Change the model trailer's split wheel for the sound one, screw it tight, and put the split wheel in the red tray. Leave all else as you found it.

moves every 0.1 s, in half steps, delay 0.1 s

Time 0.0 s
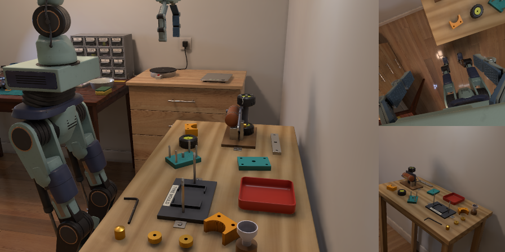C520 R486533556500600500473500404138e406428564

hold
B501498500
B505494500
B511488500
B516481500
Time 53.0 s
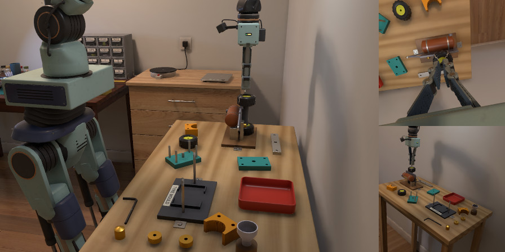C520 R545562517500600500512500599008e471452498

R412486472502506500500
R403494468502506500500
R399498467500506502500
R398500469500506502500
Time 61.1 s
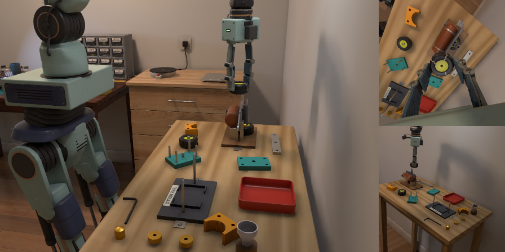C520 R537559503501600501586499550055e463446499

R442502411498608502500
R447514423500610502500
R459530436500610502500
R473556457500608502500
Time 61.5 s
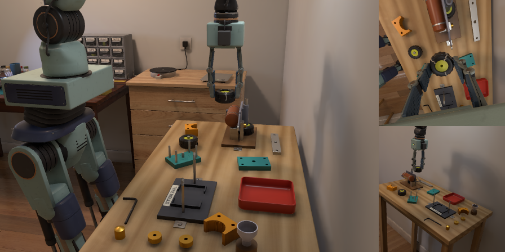C520 R525562485501600501595500470055e455441498

R483576476500606502500e540522513
R494590490498604502500
R498594498498598500500
R500586500498584500500
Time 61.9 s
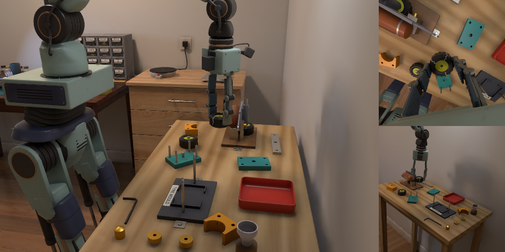C520 R522579480499600500545500410055e463445500

R500572500500564500500
R500564502500536500500
R500556500
R500544500
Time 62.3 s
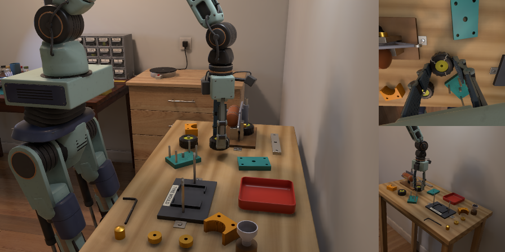C520 R522595480499600500506500400055e473454502

R500526500
R500512500
hold
hold
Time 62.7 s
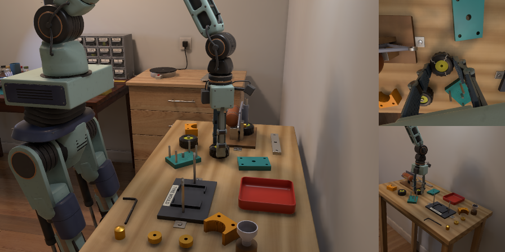C520 R522600480500600500507500400055e477458501

R500504500500500500513
hold
hold
hold
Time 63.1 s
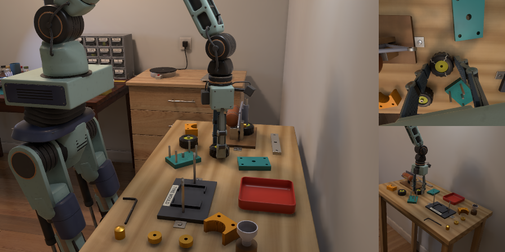C520 R522600480500600500506500400068e477458501

R500488502
R500468500
R500456500500486500508
R498458500500466500500
